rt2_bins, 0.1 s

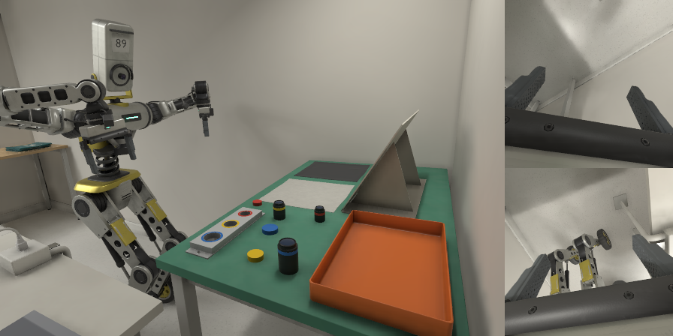R 323 -358 198, 3 11 -99, -33 -94 -12, 110. L 340 220 200, 0 0 -100, -48 88 0, 110. Base. Camera 972 -1017 366, -30 92 -25, 95 30 -7

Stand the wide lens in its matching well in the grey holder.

0 127 129 125 133 130 121 0 128 128 128 128 128 128 0 128 128 128
